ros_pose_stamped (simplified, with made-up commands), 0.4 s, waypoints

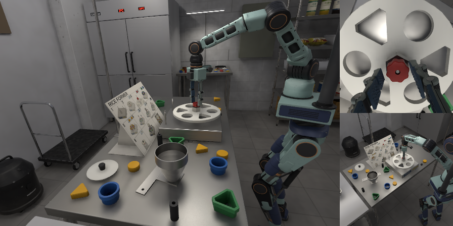R 485 318 177, 0 0 -100, -92 40 0, 50. Base. Camera 39 1171 502, 55 -74 -38, -81 -58 -6
pose: {position: {x: 0.4849, y: 0.3178, z: 0.1767}, orientation: {x: -0.549, y: 0.836, z: 0.001, w: 0.001}}
gripper: {position: 0.0501}
base: {forward: 0.0000, left: 0.0000, turn_left: 0.000}

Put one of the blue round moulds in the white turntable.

pose: {position: {x: 0.4526, y: 0.3544, z: 0.1990}, orientation: {x: -0.596, y: 0.803, z: 0.001, w: 0.001}}
gripper: {position: 0.0582}
